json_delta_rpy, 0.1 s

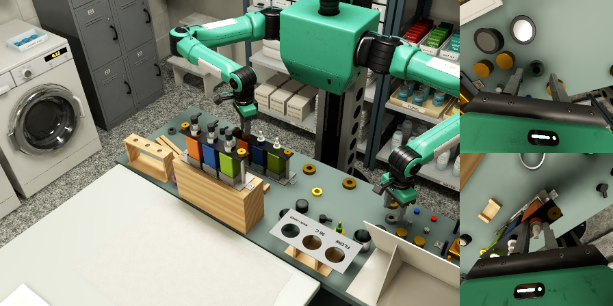R 533 -35 150, 1 0 -100, -49 -87 0, 26. L 498 521 48, 1 0 -100, -50 -87 0, 52. Base. Camera 1535 810 1162, -56 -52 -65, -64 77 -7

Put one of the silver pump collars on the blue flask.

{"right": {"position": {"x": 0.1, "y": -0.1, "z": 5.0}}}
